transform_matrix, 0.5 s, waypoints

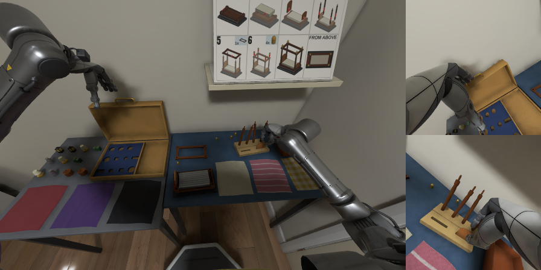R 601 -366 92, 11 2 -99, 98 15 11, 9, tips 16 33 134, 17 69 135, 7 47 80, -11 43 71. L 619 319 372, 0 0 -100, -100 0 0, 104, tips 9 10 133, 25 -112 135, 7 -113 135, -11 -113 131. Base. Head -4 45. Camera 136 -6 630, 70 -5 -71, -7 -100 0
right matrix: -0.151 0.982 0.111 0.601 0.989 0.150 0.021 -0.366 0.004 0.113 -0.994 0.092; gripper: 0.009; thumb: 0.016 0.033 0.134; index: 0.017 0.069 0.135; middle: 0.007 0.047 0.080; ring: -0.011 0.043 0.071
left matrix: 0.001 -1.000 -0.002 0.619 -1.000 -0.001 0.000 0.319 0.000 0.002 -1.000 0.372; gripper: 0.104; thumb: 0.009 0.010 0.133; index: 0.025 -0.112 0.135; middle: 0.007 -0.113 0.135; ring: -0.011 -0.113 0.131
base: 0.000 0.000 0.000
head: -0.069 0.785

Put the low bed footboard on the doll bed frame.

right matrix: -0.129 0.985 0.114 0.617 0.992 0.128 0.014 -0.372 -0.001 0.115 -0.993 0.071; ring: -0.011 0.043 0.070
left matrix: 0.001 -1.000 -0.004 0.619 -1.000 -0.001 -0.001 0.319 0.001 0.004 -1.000 0.372
